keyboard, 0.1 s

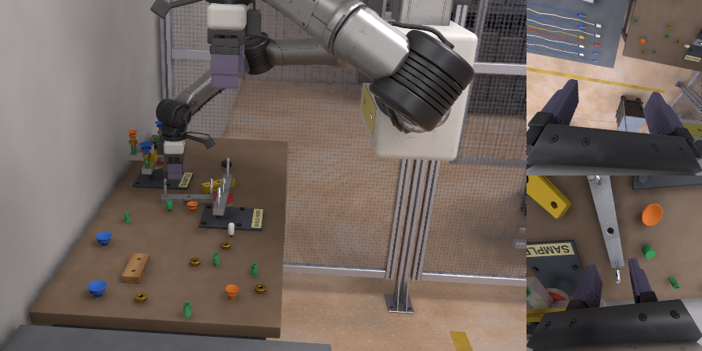R -228 648 1492, 0 100 0, 7 0 -100, 41. L -46 205 864, 0 100 0, 4 0 100, 94. Base. Camera 1592, 1 40 92, 100 -4 0

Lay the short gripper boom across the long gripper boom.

R> f5
